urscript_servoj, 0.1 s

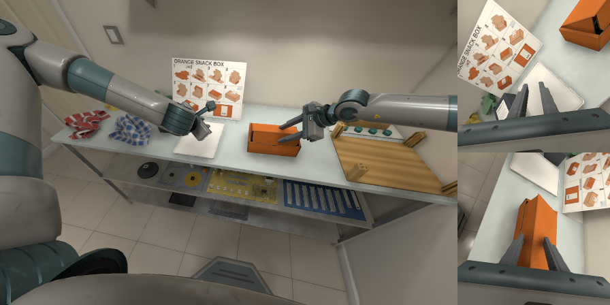R joints 104 47 -112 111 -93 38 -31, 657 -125 964, 36 51 -78, 91 2 42, 50. L joints 113 41 -125 135 -144 76 65, 632 208 995, 77 4 -63, -42 -71 -56, 28. Torso joints 673. Base. Head 10 48. Camera 132 13 1396, 66 12 -74, 17 -98 0
servoj([1.8093, 0.8117, -1.9556, 1.9402, -1.6273, 0.6551, -0.5430]) # right
rq_move(155) # right
servoj([1.9745, 0.7204, -2.1745, 2.3604, -2.5118, 1.3205, 1.1277]) # left
rq_move(200) # left
set_torso([0.673])
set_base([0.000, 0.000, 0.0000])
set_head([0.1759, 0.8372])

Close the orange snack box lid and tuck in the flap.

servoj([1.7870, 0.7724, -1.9321, 1.8322, -1.3638, 0.7587, -0.6996]) # right
rq_move(151) # right
servoj([2.0053, 0.8203, -2.1925, 2.3548, -2.4884, 1.2626, 0.8165]) # left
set_base([0.000, 0.000, 0.0002])
set_head([0.1784, 0.8366])
